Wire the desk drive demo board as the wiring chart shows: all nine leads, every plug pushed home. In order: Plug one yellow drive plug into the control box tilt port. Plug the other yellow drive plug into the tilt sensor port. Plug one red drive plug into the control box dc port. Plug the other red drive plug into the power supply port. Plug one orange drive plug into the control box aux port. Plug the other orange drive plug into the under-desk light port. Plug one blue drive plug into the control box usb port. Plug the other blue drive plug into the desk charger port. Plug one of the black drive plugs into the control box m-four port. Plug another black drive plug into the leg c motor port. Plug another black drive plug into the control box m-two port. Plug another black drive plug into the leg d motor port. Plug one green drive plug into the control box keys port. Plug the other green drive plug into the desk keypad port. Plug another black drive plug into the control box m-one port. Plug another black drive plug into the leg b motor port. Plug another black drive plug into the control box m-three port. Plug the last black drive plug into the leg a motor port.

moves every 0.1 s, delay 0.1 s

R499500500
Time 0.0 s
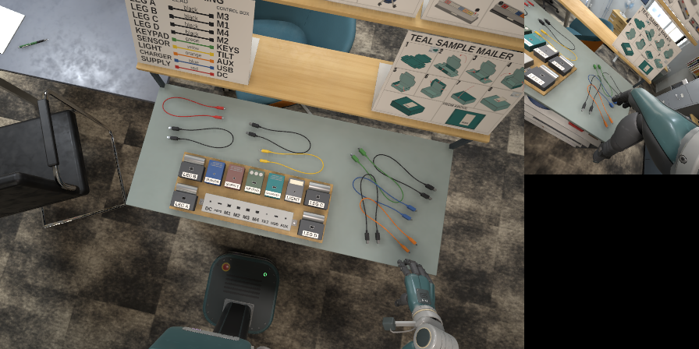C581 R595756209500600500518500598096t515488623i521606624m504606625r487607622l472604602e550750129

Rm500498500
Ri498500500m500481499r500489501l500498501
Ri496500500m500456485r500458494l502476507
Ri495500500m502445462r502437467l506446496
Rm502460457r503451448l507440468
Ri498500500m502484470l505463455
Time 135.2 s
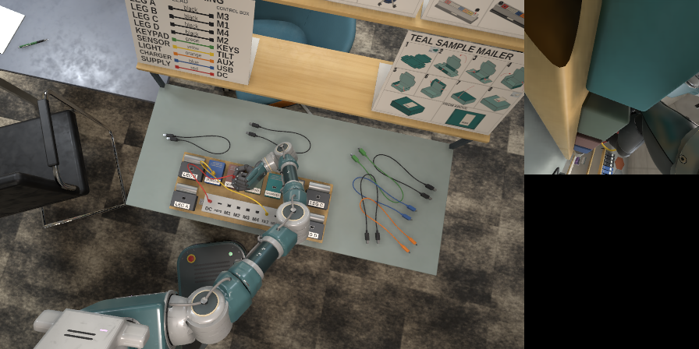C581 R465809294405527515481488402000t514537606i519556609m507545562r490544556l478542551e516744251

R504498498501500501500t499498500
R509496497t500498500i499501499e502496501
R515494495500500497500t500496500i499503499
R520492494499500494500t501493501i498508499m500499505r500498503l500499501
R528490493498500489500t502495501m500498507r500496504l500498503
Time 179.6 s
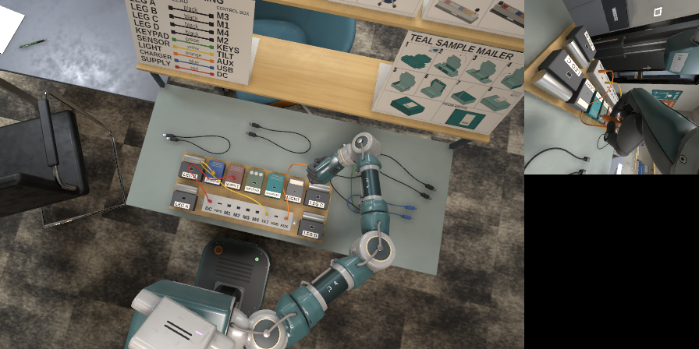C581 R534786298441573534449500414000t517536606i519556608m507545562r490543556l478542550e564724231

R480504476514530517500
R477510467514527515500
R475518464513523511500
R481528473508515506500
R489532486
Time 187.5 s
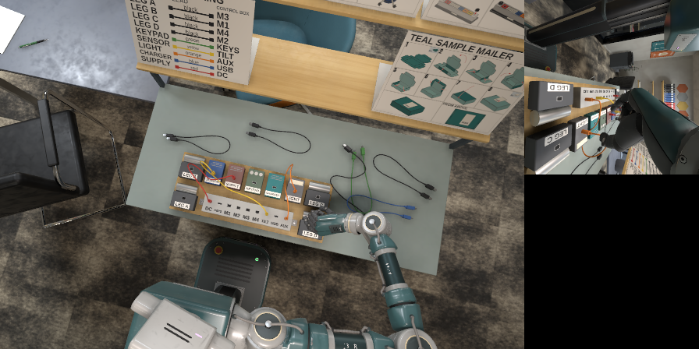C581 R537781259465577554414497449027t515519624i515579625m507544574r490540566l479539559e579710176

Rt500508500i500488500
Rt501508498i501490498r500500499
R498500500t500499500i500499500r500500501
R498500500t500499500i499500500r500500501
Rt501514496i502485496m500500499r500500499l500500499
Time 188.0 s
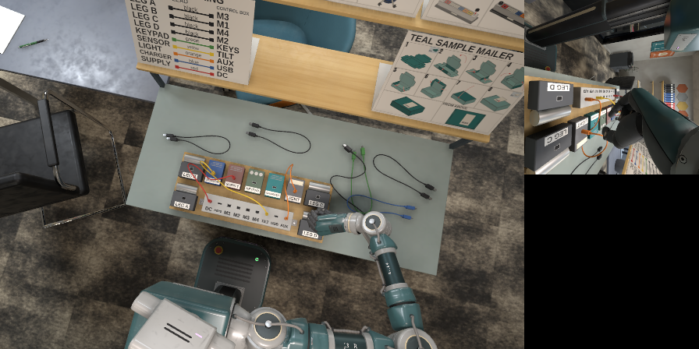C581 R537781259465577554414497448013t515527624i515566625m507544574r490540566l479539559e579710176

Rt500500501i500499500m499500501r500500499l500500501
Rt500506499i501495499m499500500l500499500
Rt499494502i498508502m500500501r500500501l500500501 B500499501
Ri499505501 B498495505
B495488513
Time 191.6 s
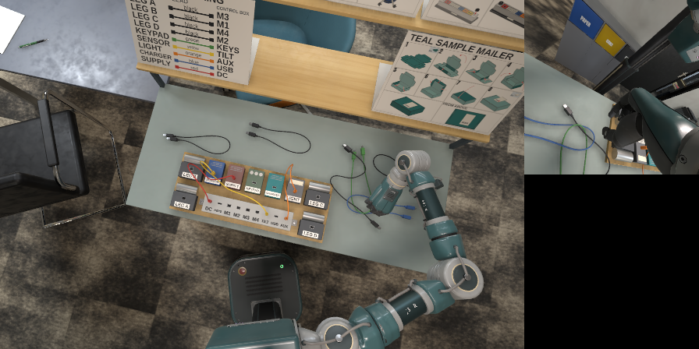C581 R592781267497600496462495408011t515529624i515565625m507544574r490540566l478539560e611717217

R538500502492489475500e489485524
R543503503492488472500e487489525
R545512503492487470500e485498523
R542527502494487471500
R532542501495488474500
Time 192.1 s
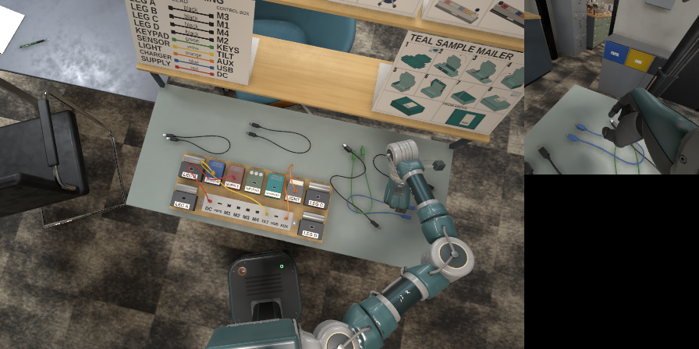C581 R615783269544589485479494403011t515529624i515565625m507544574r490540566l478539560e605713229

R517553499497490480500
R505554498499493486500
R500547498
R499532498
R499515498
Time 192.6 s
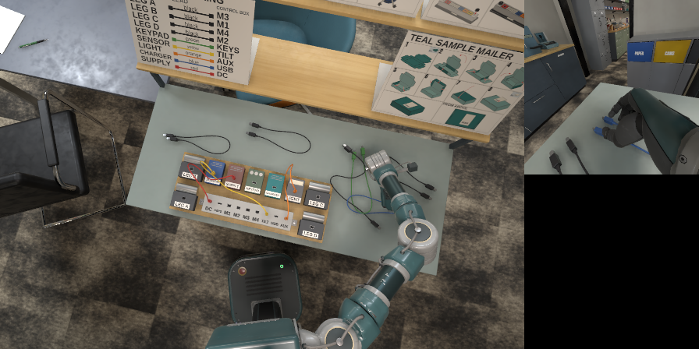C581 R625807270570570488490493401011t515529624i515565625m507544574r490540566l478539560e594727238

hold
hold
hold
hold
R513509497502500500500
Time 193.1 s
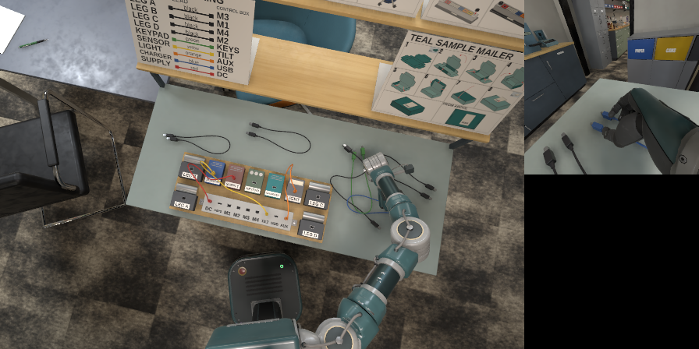C581 R625811269570570489491494401011t515529624i515565625m507544574r490540566l478539560e592730239

R524518495503500500500
R521523494
R510521496501500500500
R501515498
R499507499501500500500
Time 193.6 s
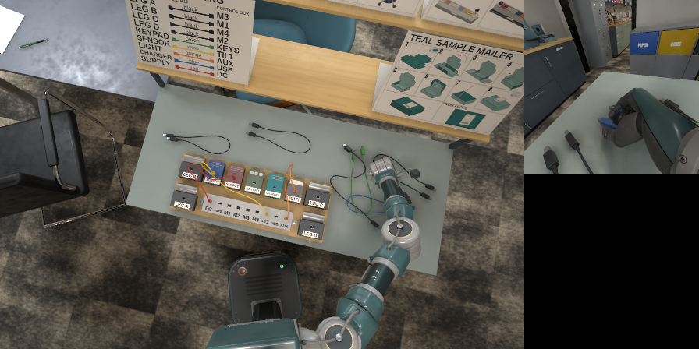C581 R633820268570570490490496401011t515529624i515565625m507544574r490540566l478539560e588736239

hold
R499500498
Rt500499500
hold
hold
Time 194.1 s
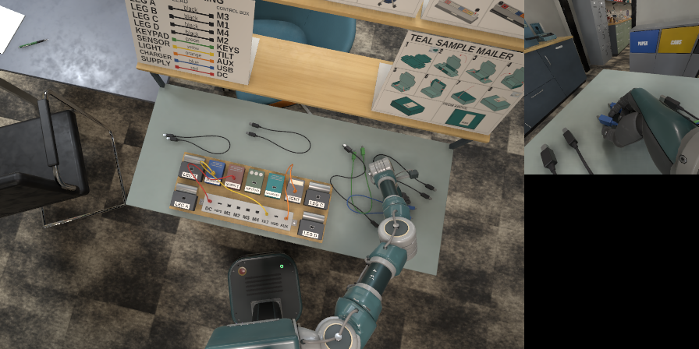C581 R633822268570571491490497401011t516529624i515565625m507544574r490540566l478539560e587738240

Rt499502500i500499500
R499498499t499504500i500497500
hold
R499498498t499504500i500497500
R499498498t499504500i500497500
Rt500504500i501496500
Rt500504500i500496500
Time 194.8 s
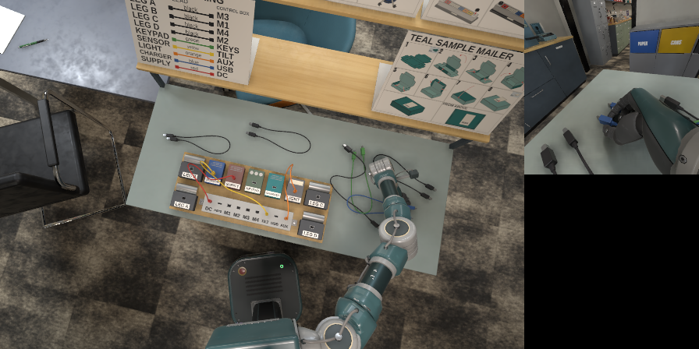C581 R633822268570571491490497401004t515534624i515561625m507544574r490540566l478539560e587738239

Rt500501500i500499500
Rt502516494i503484494m500500498r500500498l501500498
Rt504532484i506470484m500500497r500500497
R499495498t506541476i508461475m500500497r500500497l501500497
R499491498t506539477m500500497r500500497
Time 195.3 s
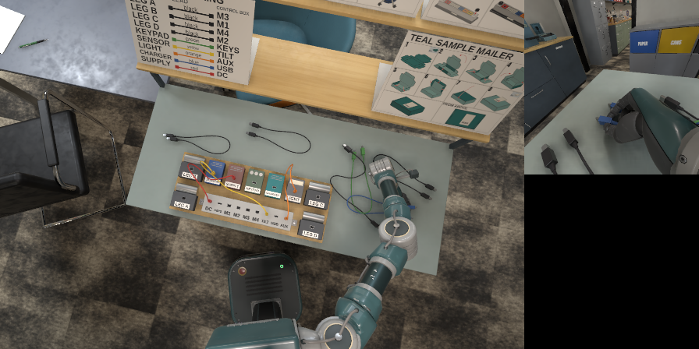C581 R633822268570571491490497401000t515537624i517559625m507544573r490540565l479539558e587738240

R499485498t507540476i508461475m500500497r500500497l500500497
R499483498i508460475m500500497r500500497
R499487499m500500497r500500497l500500498
R499494499m500500497r500501497l500501498
hold
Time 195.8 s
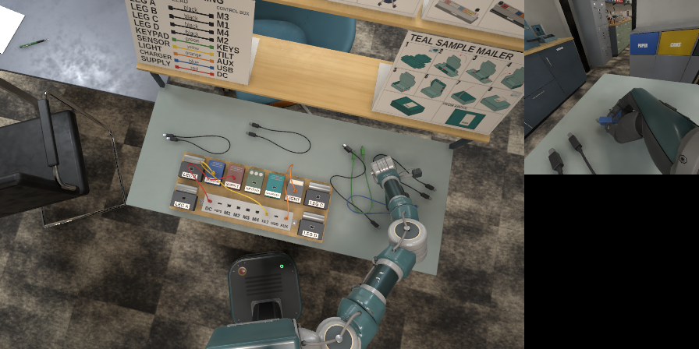C581 R633817268570571491490497401000t513539623i516559625m507544568r490540561l479539555e591732238

Rm500500497r500501498l500501498
R499496498t508538478i508461476m500500497r500501498l500501498
R496481497t508535481i507464479
R492465497500501500500t508532483i507466481m500501498r499501499l500501499
R482456494500504502500t508531485i506468483r499501499
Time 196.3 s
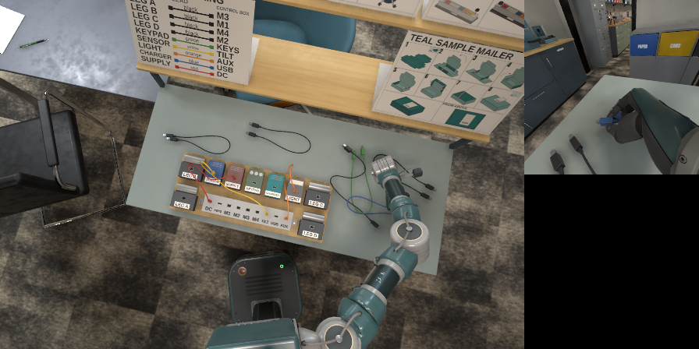C581 R633813268570571491491497401000t511539623i516559625m507544564r490541557l478541552e593730237

R470457491500508504500t509530486i506469484
R461460489501512506500t508529487r500501499
R457464488501514507500t508529487i505471486e510480493
R456467488501516507500t508529487e506475497
R455468488501517507500t508528487i505472486e505478497
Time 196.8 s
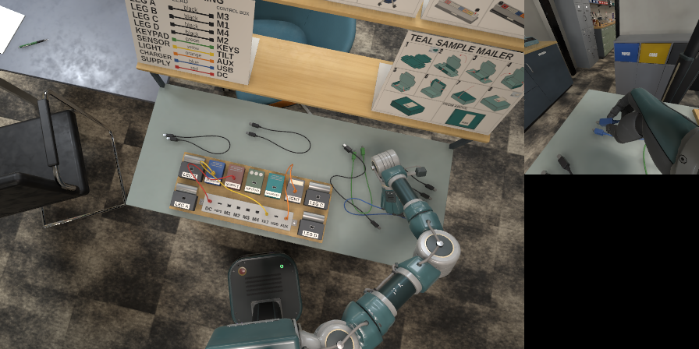C581 R617793264562576482476497403000t510538623i516558625m507545562r490543556l478542551e603717231

R456467488502519508500e506478495
R457465487503520509500e509482489
R460462488504521510500e512487482
R463459488505521510500e514489480
R467455490505522509500
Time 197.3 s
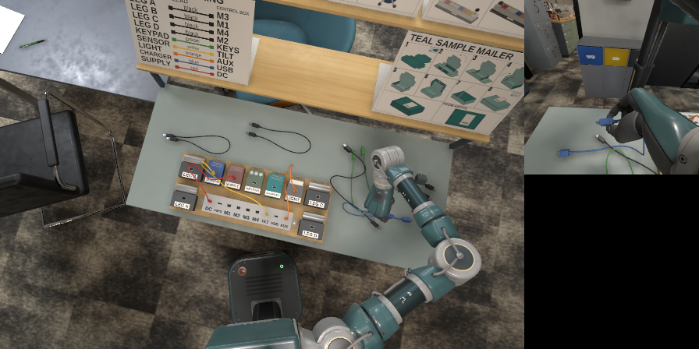C581 R596777258545584470450496413000t510538623i517558625m507545562r490543556l478542551e608707225

R469453491506523509500
R472451492507523509500
R474449493508524509500
R474449493509524508500
R474449493509524507500
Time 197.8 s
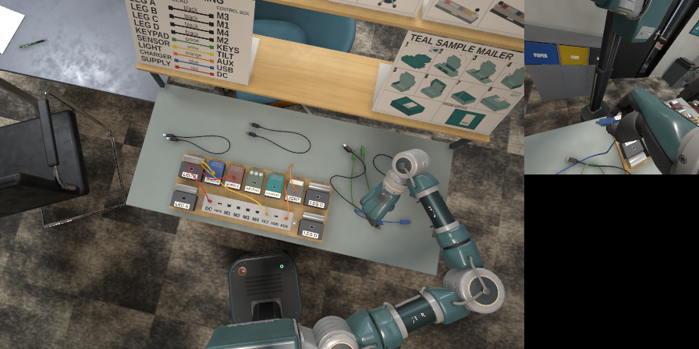C581 R580754254519593469422495438000t510538623i517558625m507545562r490543556l478542551e615702211

R476448494510524506500t509527488i504473487
R479446496510524506500
R483445499510523505500
R486445502511522504500
R488445505511522503500
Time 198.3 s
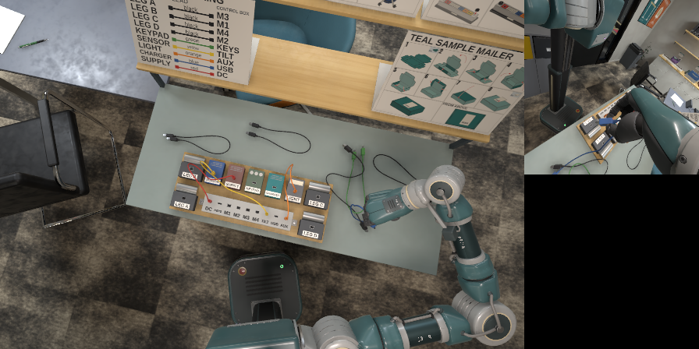C581 R567724252497599485403493478000t510538623i517558625m507545562r490543556l478542551e618702198

R490445506511522502500
R492445507510521500500
R492444508510520500500
R492444508510519499500
R492445508509518499500e494480516
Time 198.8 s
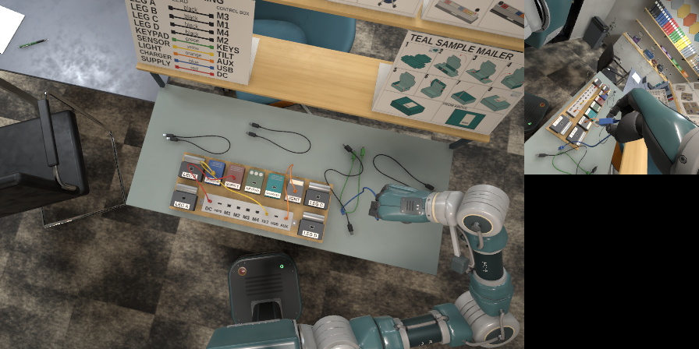C581 R562695257493600507402492516000t511538623i517558625m507545562r490543556l478542551e618699199

R492445508508517498500e492474518
R492445508508516498500
R492447508507514497500
R492449508506512497500
R492456507505510498500
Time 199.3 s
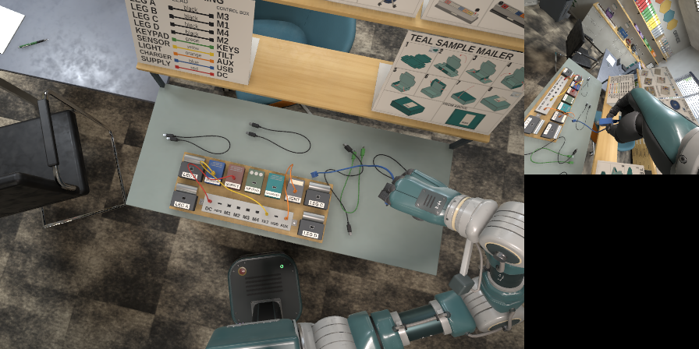C581 R559669263499598521409491541000t511538623i517558625m507545562r490543556l478542551e613686209

R494466505504507498500
R497481502
R498493499501501499500
R499499499
hold
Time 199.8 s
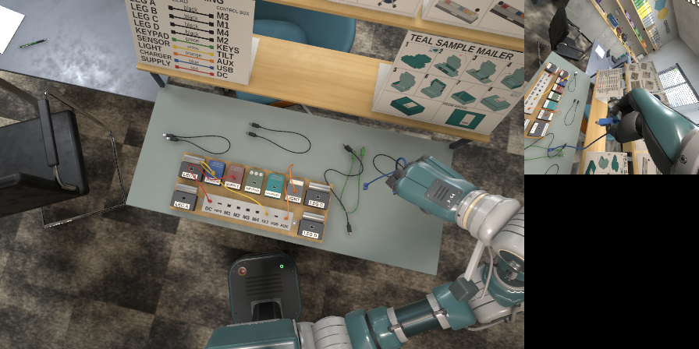C581 R557652266506596527415491552000t511538623i517558625m507545562r490543556l478542551e607675215

Rt509528487
hold
hold
hold
hold
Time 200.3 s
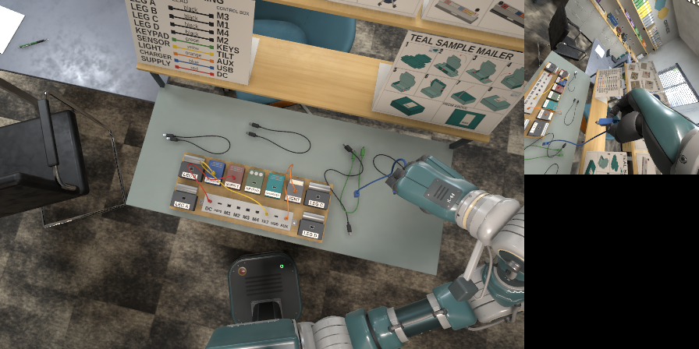C581 R557652266506596527415491552000t511538623i517558625m507545562r490543556l478542551e607675215

hold
hold
hold
hold
hold
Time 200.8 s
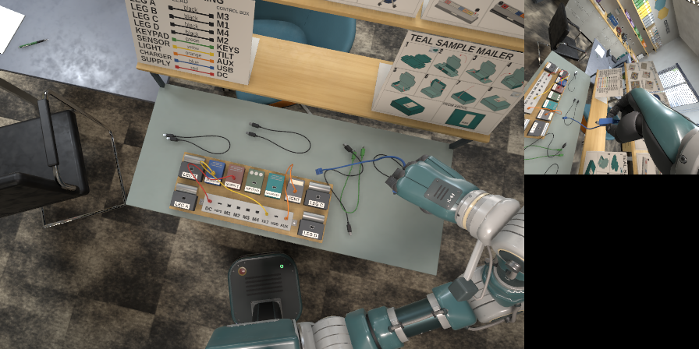C581 R557652266506596527415491552000t511538623i517558625m507545562r490543556l478542551e607675215

hold
hold
hold
hold
hold
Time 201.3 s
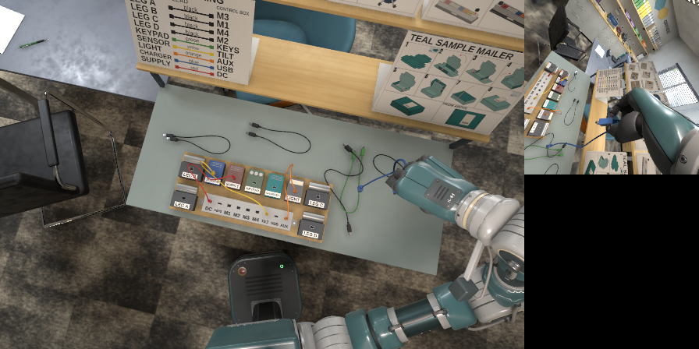C581 R557652266506596527415491552000t511538623i517558625m507545562r490543556l478542551e607675215

hold
hold
hold
hold
hold
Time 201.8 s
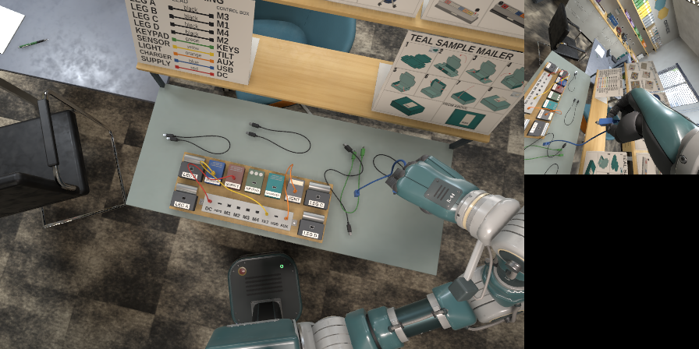C581 R557652266506596527415491552000t511538623i517558625m507545562r490543556l478542551e607675215

Rt510528487
hold
hold
hold
hold
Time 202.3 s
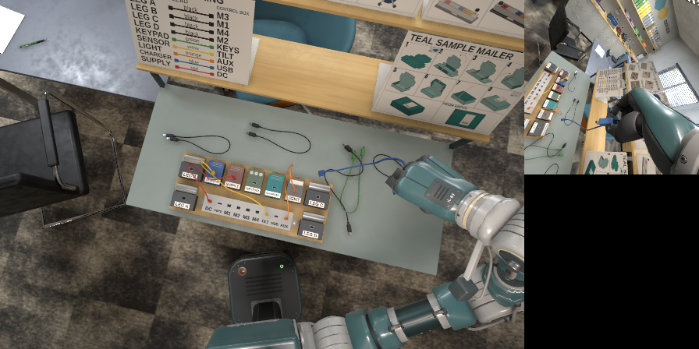C581 R557652266506596527415491552000t511538623i517558625m507545562r490543556l478542551e607675215

hold
hold
hold
hold
hold
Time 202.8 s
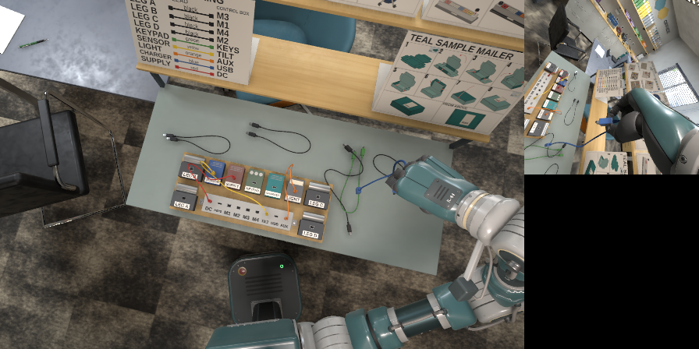C581 R557652266506596527415491552000t511538623i517558625m507545562r490543556l478542551e607675215

hold
hold
hold
hold
hold
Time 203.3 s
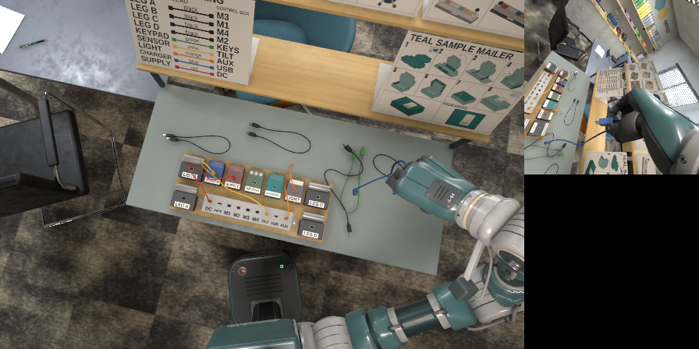C581 R557652266506596527415491552000t511538623i517558625m507545562r490543556l478542551e607675215

hold
hold
hold
hold
hold
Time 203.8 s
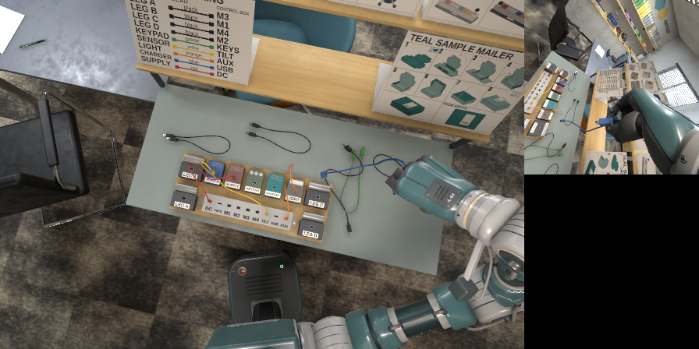C581 R557652266506596527415491552000t511538623i517558625m507545562r490543556l478542551e607675215

hold
hold
hold
hold
hold
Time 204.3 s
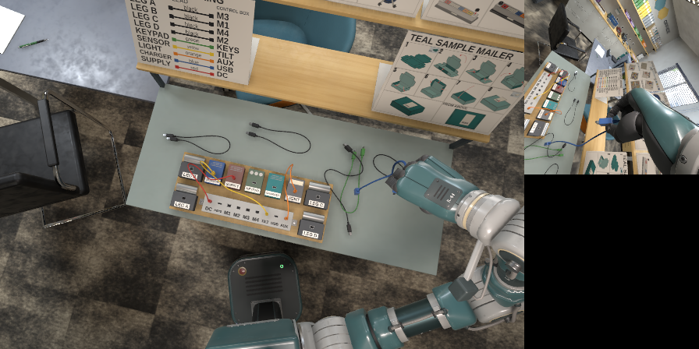C581 R557652266506596527415491552000t511538623i517558625m507545562r490543556l478542551e607675215

hold
hold
hold
hold
hold
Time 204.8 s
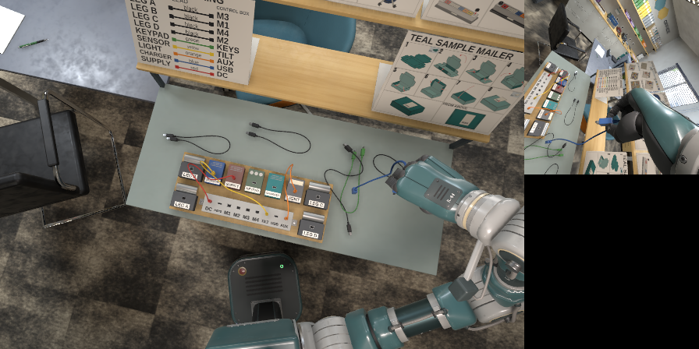C581 R557652266506596527415491552000t511538623i517558625m507545562r490543556l478542551e607675215

hold
hold
hold
hold
hold
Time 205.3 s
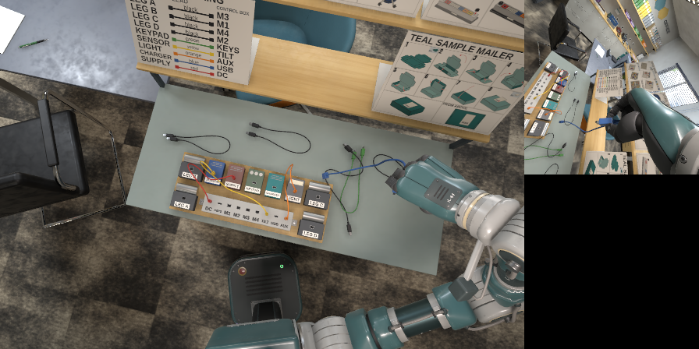C581 R557652266506596527415491552000t511538623i517558625m507545562r490543556l478542551e607675215

hold
hold
hold
hold
hold
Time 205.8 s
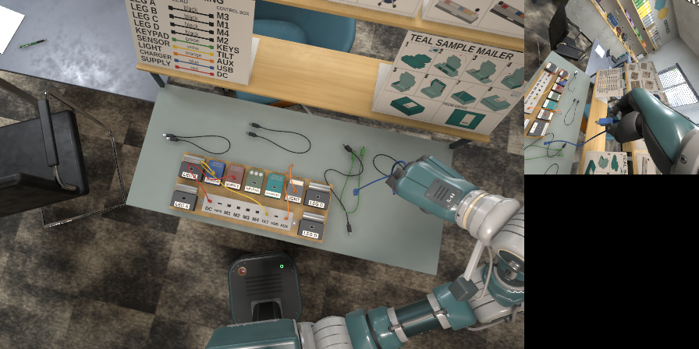C581 R557652266506596527415491552000t511538623i517558625m507545562r490543556l478542551e607675215

hold
hold
hold
hold
hold
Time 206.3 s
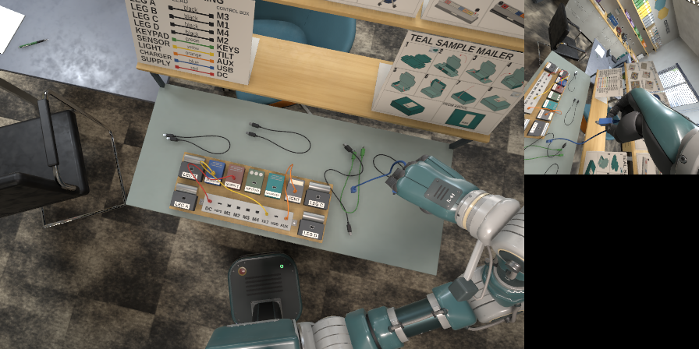C581 R557652266506596527415491552000t511538623i517558625m507545562r490543556l478542551e607675215

hold
hold
hold
hold
hold
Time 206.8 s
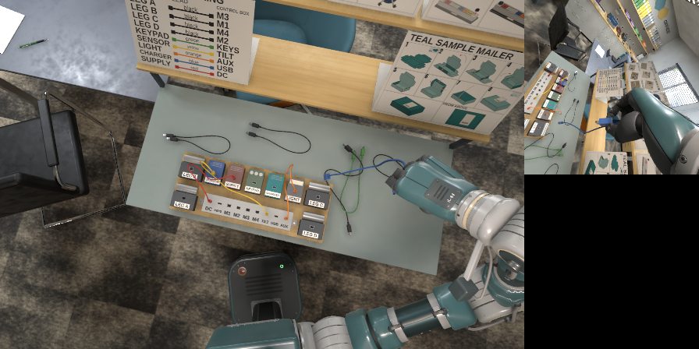C581 R557652266506596527415491552000t511538623i517558625m507545562r490543556l478542551e607675215

hold
hold
hold
hold
hold
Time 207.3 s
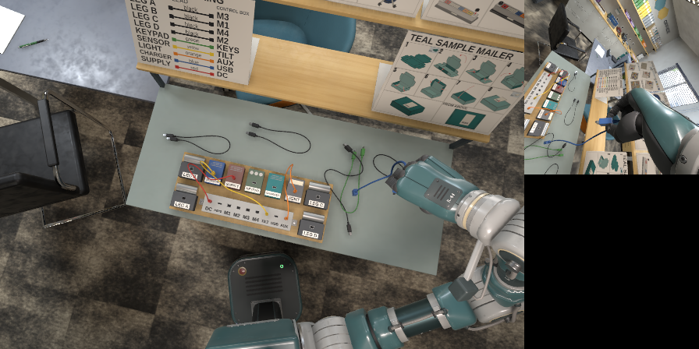C581 R557652266506596527415491552000t511538623i517558625m507545562r490543556l478542551e607675215

hold
hold
hold
hold
hold
